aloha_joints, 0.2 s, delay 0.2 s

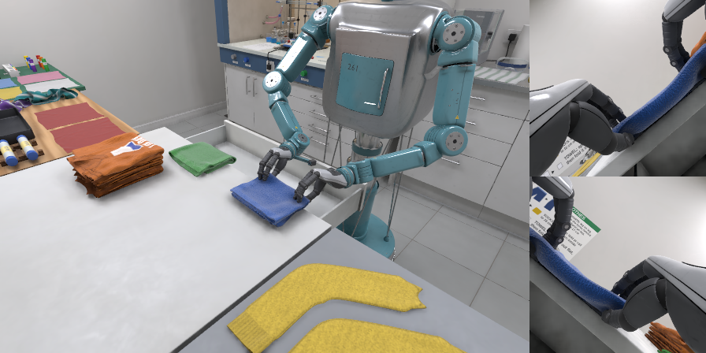R joints 50 16 -94 73 -58 -63 121, 583 -24 845, 80 15 -58, 57 11 82, 17, tips 15 29 124, 21 62 125, 5 60 125. L joints 18 18 -40 81 -95 -26 119, 584 120 845, 80 -16 -58, -57 11 -82, 16, tips 16 -29 125, 21 -59 126, 4 -60 125. Torso joints 331. Base. Camera 1133 554 1364, -58 -61 -54, -73 69 0
[0.322, 0.320, -0.691, 1.408, -1.658, -0.446, 2.079, 0.16, 0.016, -0.029, 0.125, 0.021, -0.059, 0.126, 0.004, -0.060, 0.125, 0.871, 0.279, -1.649, 1.268, -1.021, -1.091, 2.120, 0.17, 0.015, 0.029, 0.124, 0.021, 0.062, 0.125, 0.005, 0.060, 0.125, 0.331, 0.000, 0.000, 0.000]

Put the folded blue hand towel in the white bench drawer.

[0.323, 0.322, -0.698, 1.400, -1.669, -0.453, 2.095, 0.00, 0.015, -0.037, 0.124, 0.021, -0.048, 0.125, 0.004, -0.052, 0.125, 0.868, 0.279, -1.650, 1.260, -1.027, -1.089, 2.130, 0.00, 0.015, 0.037, 0.125, 0.021, 0.055, 0.125, 0.005, 0.052, 0.125, 0.331, 0.000, 0.000, 0.000]
